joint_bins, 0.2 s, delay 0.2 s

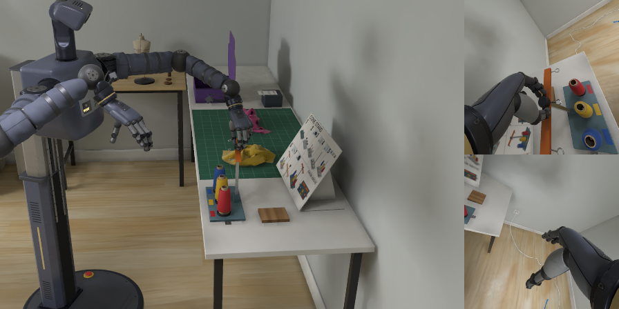R joints 88 78 -56 127 -98 91 -134, 439 -321 1248, 0 0 -100, 100 0 0, 96, tips 15 -12 123, 21 106 124, 4 106 125, -13 107 122, -28 104 102. L joints 89 45 -98 80 104 -46 -21, 637 199 1048, 0 0 -100, -65 76 0, 33, tips 15 -23 124, 23 -70 125, 6 -71 125, -10 -40 65, -21 -39 59. Torso joints 795. Base. Camera 1103 -1666 1903, -23 88 -42, 96 26 2

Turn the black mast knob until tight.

128 128 128 128 128 128 128 255 128 128 128 128 128 128 128 128 128 128 128 128 128 128 128 140 129 126 130 133 120 131 111 128 128 128 128 128 128 128 128 128 128 128 128 128 128 128 128 128 128 128
